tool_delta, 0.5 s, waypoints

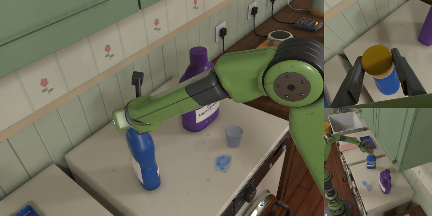R -130 486 602, -26 61 75, 94 0 33, 49. Camera 735, -7 61 79, 99 11 0

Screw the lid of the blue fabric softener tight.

R499500501500499501514
